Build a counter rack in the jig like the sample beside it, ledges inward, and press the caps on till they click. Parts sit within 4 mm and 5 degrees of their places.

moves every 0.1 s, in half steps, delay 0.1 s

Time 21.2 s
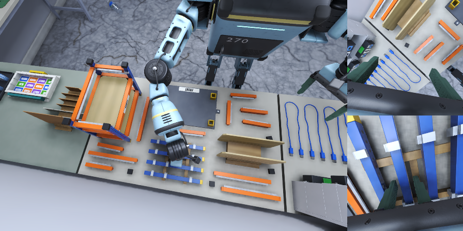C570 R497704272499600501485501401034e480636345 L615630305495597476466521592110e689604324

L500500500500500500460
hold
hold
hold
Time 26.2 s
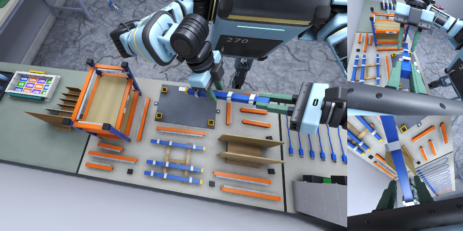C570 R531617311543587476549500587038e454610364 L555601297424550541548500588018e651616310

R459476502520532497500 L494516536495498481500
R462516487532554496500 L489530566491494465500
R468546477536564495500 L485542590488490451500
R473560472534568498500 L482548605484486444500
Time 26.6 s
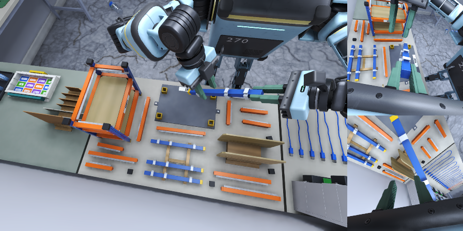C570 R523615311539590479571486569038e453606366 L554606307434566536544496590018e651612310

R474564471534570498500 L483550609482484443500
R474566471533572498500 L486548611482484443500
R474566471531572499500e503508495 L485546609480482445500e419416524
R476566471529572501500e504506493 L485546607479482446500e405416533
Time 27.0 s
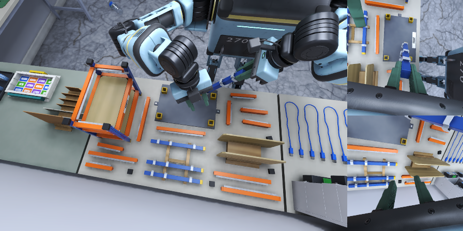C570 R517629305530594484594473519038e453609366 L550617331466592518530492595018e642597312

R474562471527572502500 L489548597478482452500
R474564471525574502500 L491550582480484460500
R476564471523576503500 L496552550488490476500
R478566470522576505500 L497548521496496491500
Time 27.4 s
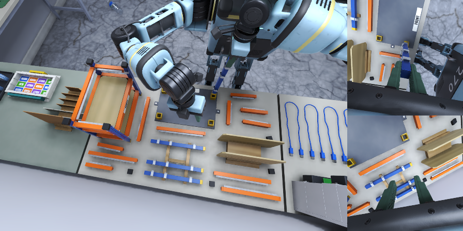C570 R511643298521597489589476461038e455611364 L548628351498600500517500599018e621582320

R478564468520574505500 L501528504500498498500
R476562469518576506500
R475562473516576506500
R475566473514576509500
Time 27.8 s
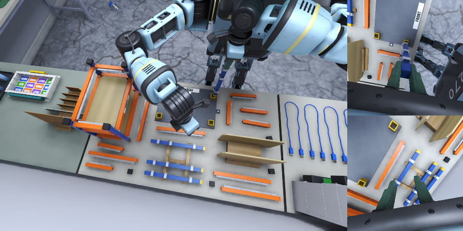C570 R506657292512599494554488417038e458615360 L548633352500600499516501599018e618583321

R476568471513576509500 L500498500
R478576470511574510500e523518478
R480598476508564508500
R483612481506548507500
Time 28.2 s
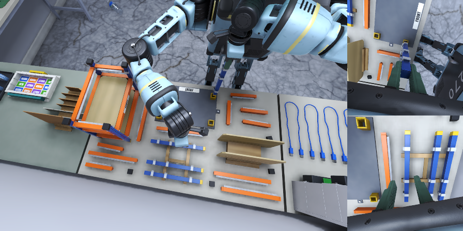C570 R501673286503600499502499400038e462619355 L548633352500600499516501599018e618583321

R489598490503528503500
R497572495500512502500
R500534500
R502510501
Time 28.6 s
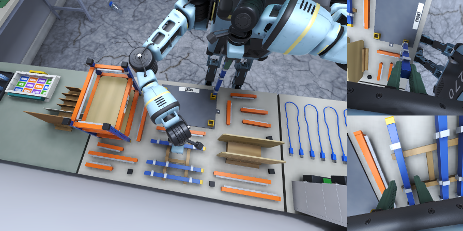C570 R499692284500600501484501401038e466628353 L547633352500600500516500599018e618583321

hold
R500500500
R500506500500500500496
R500530500 L498500500502500500500
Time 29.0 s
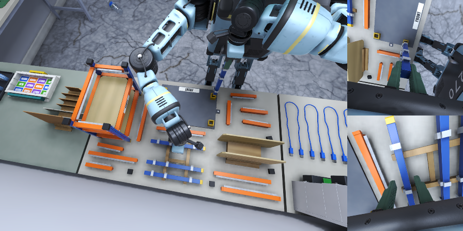C570 R499692284500600500484500401038e466628353 L548633352500600500516500599018e618583321

R499552502
R499558502500498502500 L498506500
R498546500 L499512502
R500526500 L500516502
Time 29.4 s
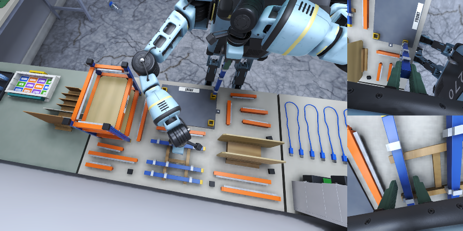C570 R499702285499600501485501401034e467633353 L547634352500600500516500599018e617584321

L500518500
L500522500
L500528500
L500530500
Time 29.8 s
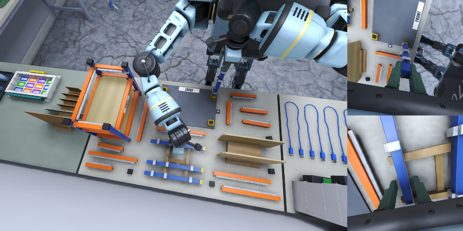C570 R499704285499600501485501401034e468634353 L547638352500600500516500599018e617586320

L500526500
L500514502
hold
L500500500
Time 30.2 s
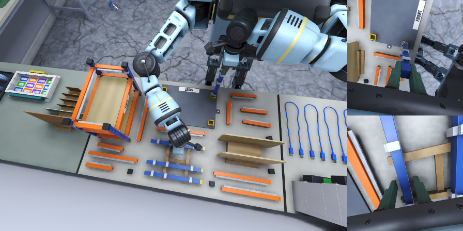C570 R499704285499600501485501401034e468634353 L547643352500600500516500599018e617588319

hold
hold
R500500500500500500466 L500500500500500500518
hold
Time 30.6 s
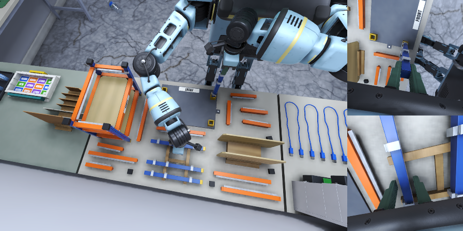C570 R499704285499600501485501401034e468634353 L547643352500600500516500599018e617588319

hold
hold
hold
R500476500 L500484500
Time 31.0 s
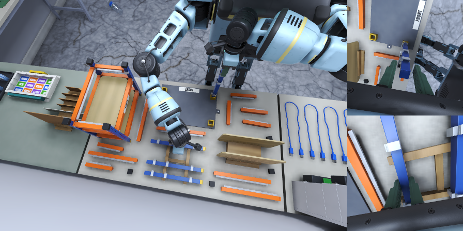C570 R499704285499600501485501401017e468634353 L547643352500600500516500599036e617588319

R500444500 L500462500
R500410498 L500452500
R500390500 L500454502
R500378500e491440498 L500470500
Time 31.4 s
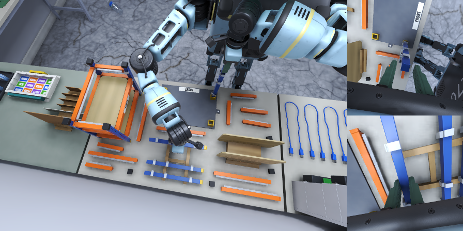C570 R499690285499600500485500401017e466629353 L547635352500600500516500599036e617585320

R500376500e495438497 L500488500
R500390498 L502498500
R500416500
R500450500 L500500500
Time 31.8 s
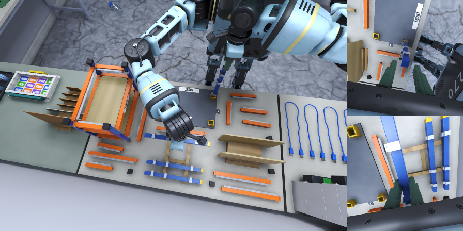C570 R499666284499600501485500401017e465617353 L547633352500600500516500599036e617583321

R500480500
hold
hold
hold
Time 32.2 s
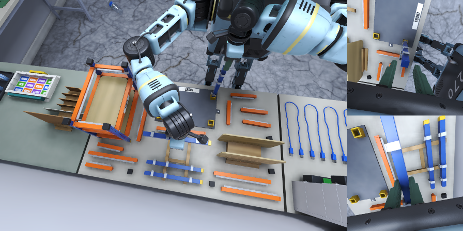C570 R499662284499600501485501401017e465615352 L547633352500600500516500599036e617584321

B500499500
B503495500
B507487500
B511479500
B514473500
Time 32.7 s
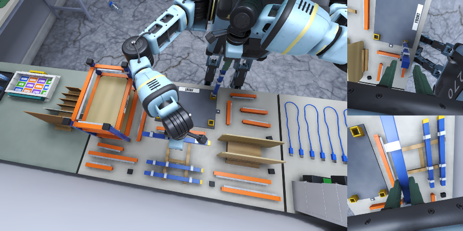C570 R497661284499600501485500401017e463615352 L545632352499600500516500599036e615583320

B515470500
B515470500
B514473500
B511479500
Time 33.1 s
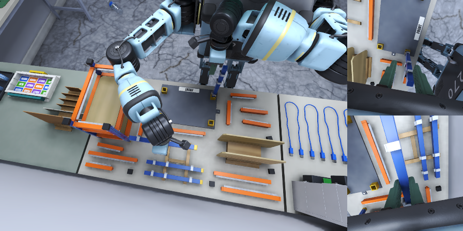C570 R483662279499600501485501401017e449615348 L531633347500600500516500599036e602583316

B507487500
hold
hold
hold
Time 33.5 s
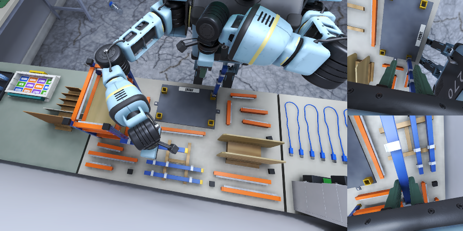C570 R476662277499600501485501401017e442615345 L524633345500600500516500599036e594583314

hold
hold
hold
hold
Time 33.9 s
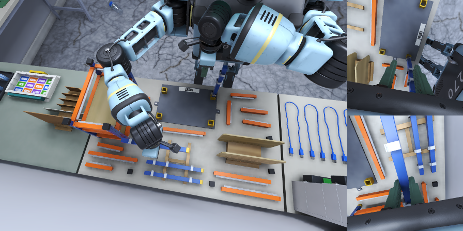C570 R477662277499600501485501401017e443615346 L525633345500600500516500599036e595583314

R504496501500496500500 L502500501500500500528
R514490505497480497500 L500500500
R527480510494462491500
R539472515489444488500
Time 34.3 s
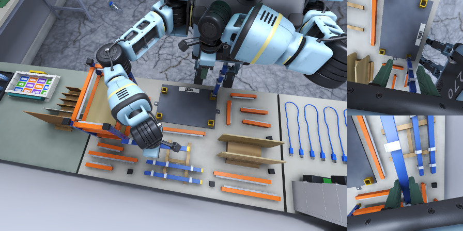C570 R478661278500600500491500400017e442615346 L525633345500600500516500599058e595583314

R548466519486434485500
R550464521484430485500
R550464519481428488500
R550464519479428489500
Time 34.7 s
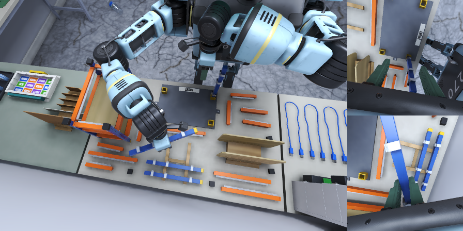C570 R488655281512599493536489407017e439614348 L525633345500600500516500599064e595584314

R550464519477430489500 L503498497500500502500
R550464521473430492500 L515482476504504507500
R552464520469432493500 L529464450508508517500
R554462518470432495500 L544450426512512524500
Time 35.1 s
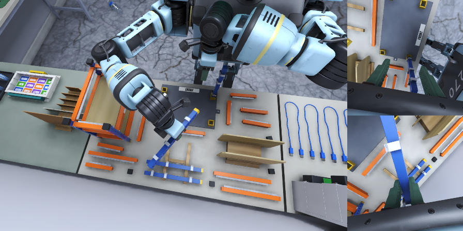C570 R498647285525596486576471442017e437615350 L526631343498600501517499599064e598584313

R552462518468434495500e495496505 L551442413513514528500
R552462518464434496500 L553436407513514530500
R548462519462436497500 L552434409513514530500
R550464521461436499500 L554434407512514532500
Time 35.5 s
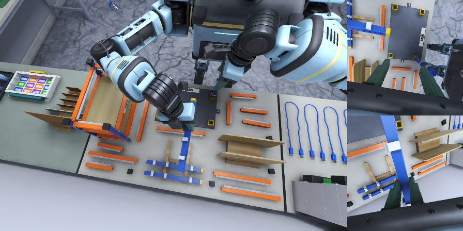C570 R510639289537590479592461494017e437615351 L536619325478597512527494596064e620590307

R550464521457438500500 L553434407510514533500
R550462519455440501500 L554434409510512531500
R548462519455442503500 L552434409510512531500
R548462521451442504500 L554434409510512533500
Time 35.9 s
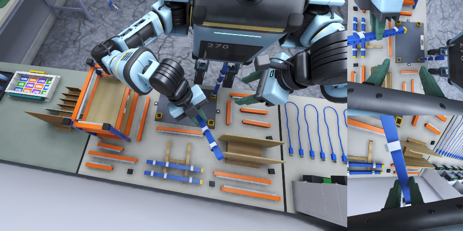C570 R521631293549582472582468548017e437616351 L548604305458588523538494592064e635597306

R548464519451446504500 L551438412508512533500
R541468515458456504500 L525466432505510528500
R530476511468468504500 L496498460503508522500
R514486507484482502500 L475524490503504512500
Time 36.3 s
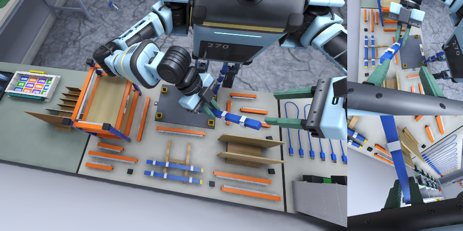C570 R531624297559574467556493583017e438617350 L558592287441574532547499588064e638599306

L465536510
L477526514
R500500500 L491510506
hold
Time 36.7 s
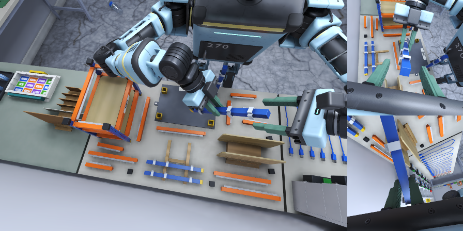C570 R533622298561572466549500587017e439617349 L552598287438570534548500588064e637604305

hold
R500500500498500499500 L498498500500500500460
L496498501500500502460
R498498500500500500500 L496498501500500502460
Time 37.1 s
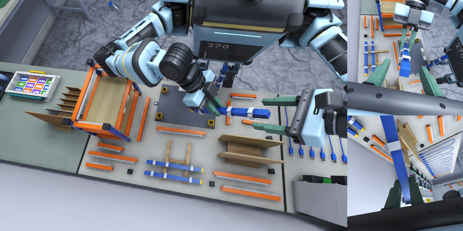C570 R533622298561572466549500587017e439617349 L552598287438571534548500588064e637604305

L498500500500500500460
L500500500500500500465
L500500500
hold
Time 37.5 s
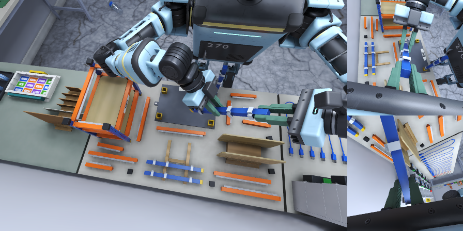C570 R533622298561572466549500587017e438617349 L552598287437570534548500588018e637604305

hold
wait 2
R500500500500500500521
hold
hold
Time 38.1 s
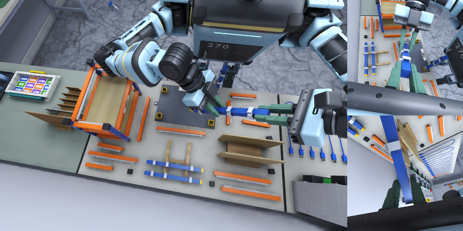C570 R533622298561572466549500587030e439617349 L552598287438570534548500588018e637604305

hold
R489488507
R465462519e477478524
R430458525502502508500e464468540 L496506509489508498500
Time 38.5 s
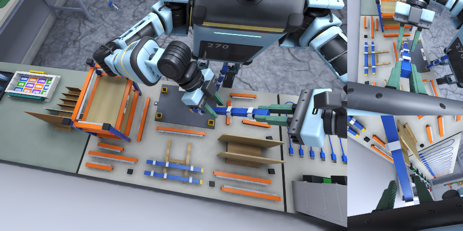C570 R531620299561572466549500587038e438617350 L552598287438570534548500588018e637604305

R394478520505502521500 L491522523474522494500
R371508511510502533500 L484538535460536489500
R363526502509504539500 L479548542451548485500e481488498
R358536500511504545500 L479554548450556481500
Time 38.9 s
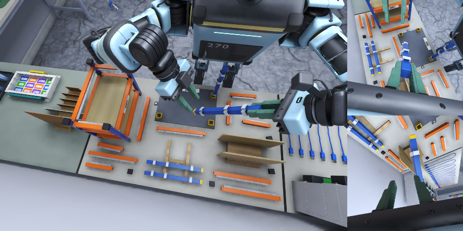C570 R508617303547583469550504586038e430611359 L549604292449581528565515575018e635604305

R358540500513504544500 L481552550454560478500
R357538498513506544500 L481550550455564476500e461472501
R357538498511506547500 L481550548460566473500e461450508
R370534499510504543500 L481550548466566471500e459450510
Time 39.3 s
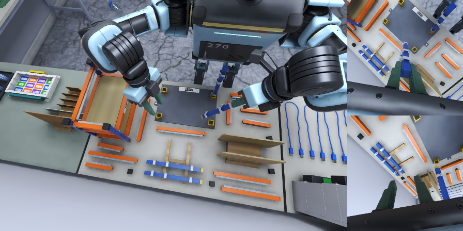C570 R477625303518595475550513586038e425610368 L545616303474596514593520530018e628600304

R395528501508504533500 L483554547472562470500e451450512
R430518501506502523500 L486558536479550474500e457472508
R469508499 L493560520490530484500e473500500
L498550509497514495500
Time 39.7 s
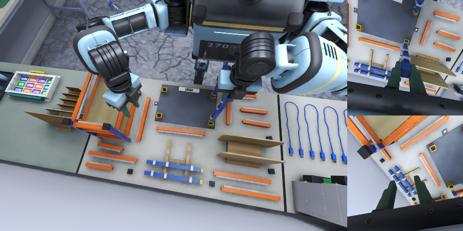C570 R458630303497598481548518586038e423609372 L541628312498600500599502488018e618590307

L500522502
L500502500500500500500
hold
hold
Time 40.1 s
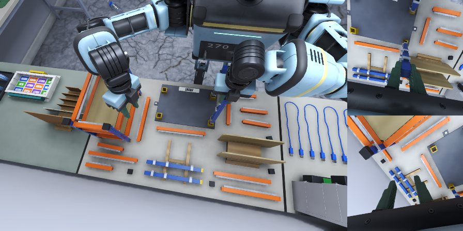C570 R458630303496598481548519586038e423610372 L541633312499600500599501484018e617592306

hold
hold
R502500500
hold
hold
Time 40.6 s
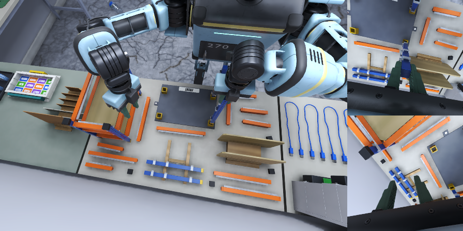C570 R458630303496598481548519586038e423610372 L541633312499600500599501484018e617592306

hold
L500504500
L500510500502498500500
L500516500
L500518500
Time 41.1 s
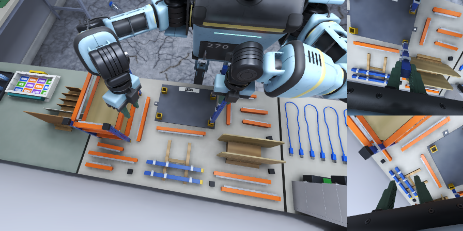C570 R458630303496598481548519586038e423610372 L541634312500600501599501485018e617593306

L500524502
L500528502
L500530500
L500528500
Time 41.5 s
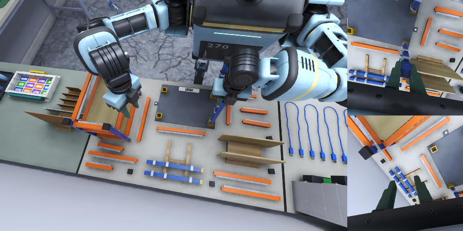C570 R458630303496598481548519586038e423610372 L541640312499600500599501485018e617596305

L500518500
hold
hold
R500500500500502500495 L500500500500500500518
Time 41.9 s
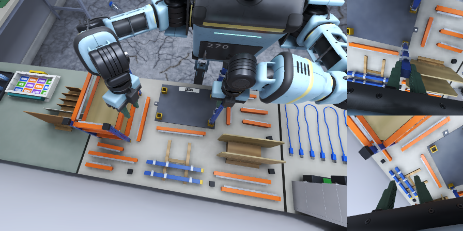C570 R458630303496598481548519586038e423610372 L541643312500600501599501485018e617598305

hold
hold
hold
R497500497500510502500e500486502 L500488500
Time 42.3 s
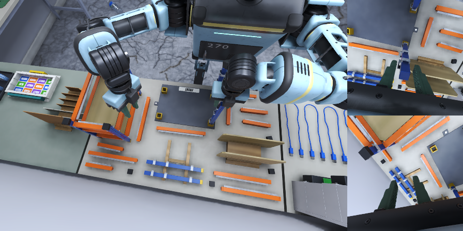C570 R458630303496598481549519585033e423610372 L541643312500600501599501485036e617598305

R489500490501530504500e505470497 L500468500
R482498484502552508500e510462489 L500454500
R476500479502566510500e516454482 L500454500
R474498478499574513500e518452481 L500466500
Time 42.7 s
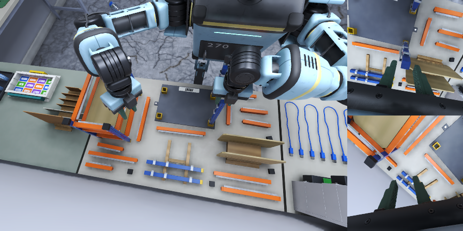C570 R455630300487598484570520569033e424604371 L541636313500600501599501485036e617594306

R472494478495576514500e522448482 L500480500e499484504
R472500478493574514500e525450484 Le498502500
R474498478490574517500e530450478
R474494478484574518500e531456476
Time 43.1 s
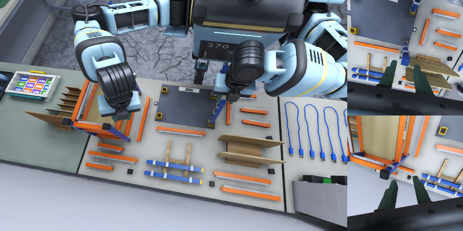C570 R449630296470595493593531521033e429594367 L541633312500600501599501485036e617592306

R474494478480572521500e532460478
R474498478479570522500e533470474
R474496478477570522500e534480469
R474496478473568523500e536478471
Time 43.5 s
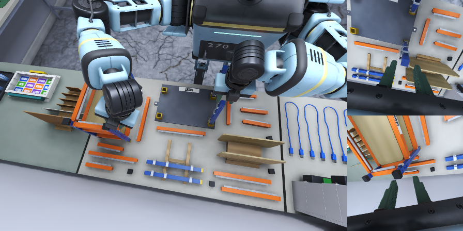C570 R443628291453588500583544466033e436585361 L541632312500600501599501485036e617592306

R474496478469566526500e536482471
R474492478465564527500e534490469
R476494477465562527500
R474498478462560530500
